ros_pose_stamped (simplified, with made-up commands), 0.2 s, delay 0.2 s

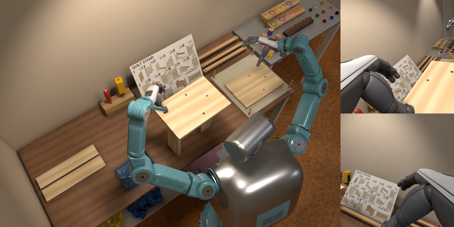R 537 -218 1265, 15 55 -82, 95 15 28, 96, tips 15 -12 123, 21 106 124, 5 106 125. L 470 271 1290, 3 -46 -89, -92 32 -20, 64, tips 15 -7 124, 21 -86 125, 4 -86 125. Base. Camera -209 527 2397, 47 -20 -86, -42 -91 -2
right_pose: {position: {x: 0.5374, y: -0.2180, z: 1.2654}, orientation: {x: -0.588, y: -0.751, z: -0.278, w: 0.116}}
right_gripper: {position: 0.0960}
right_thumb: {thumb_x: 0.0150, thumb_y: -0.0124, thumb_z: 0.1229}
right_index: {index_x: 0.0208, index_y: 0.1056, index_z: 0.1242}
right_middle: {middle_x: 0.0045, middle_y: 0.1064, middle_z: 0.1251}
left_pose: {position: {x: 0.4701, y: 0.2707, z: 1.2897}, orientation: {x: 0.545, y: -0.805, z: 0.204, w: 0.116}}
left_gripper: {position: 0.0640}
left_thumb: {thumb_x: 0.0152, thumb_y: -0.0071, thumb_z: 0.1244}
left_index: {index_x: 0.0210, index_y: -0.0863, index_z: 0.1251}
left_middle: {middle_x: 0.0042, middle_y: -0.0860, middle_z: 0.1250}
base: {forward: 0.0000, left: 0.0000, turn_left: 0.000}

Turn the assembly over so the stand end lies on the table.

right_pose: {position: {x: 0.5859, y: -0.1473, z: 1.2012}, orientation: {x: -0.581, y: -0.710, z: -0.361, w: 0.170}}
right_thumb: {thumb_x: 0.0150, thumb_y: -0.0122, thumb_z: 0.1234}
right_index: {index_x: 0.0209, index_y: 0.1060, index_z: 0.1241}
right_middle: {middle_x: 0.0046, middle_y: 0.1066, middle_z: 0.1251}
left_pose: {position: {x: 0.4703, y: 0.2707, z: 1.2899}, orientation: {x: 0.545, y: -0.805, z: 0.204, w: 0.116}}
left_gripper: {position: 0.0642}
left_thumb: {thumb_x: 0.0153, thumb_y: -0.0071, thumb_z: 0.1245}
left_index: {index_x: 0.0210, index_y: -0.0865, index_z: 0.1254}
left_middle: {middle_x: 0.0040, middle_y: -0.0851, middle_z: 0.1250}
base: {forward: 0.0000, left: 0.0002, turn_left: 0.000}
